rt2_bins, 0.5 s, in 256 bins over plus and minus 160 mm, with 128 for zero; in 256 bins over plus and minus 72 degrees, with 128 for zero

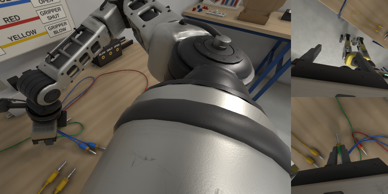R 407 -128 47, 29 25 -93, 66 -76 0, 14. L 199 277 351, 0 0 -100, 0 -100 0, 110. Base. Head -69 49. Camera 68 -73 438, 24 -62 -75, -93 -36 0

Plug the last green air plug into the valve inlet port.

0 174 128 146 128 128 78 255 128 128 128 128 128 128 0 128 128 128 128 128
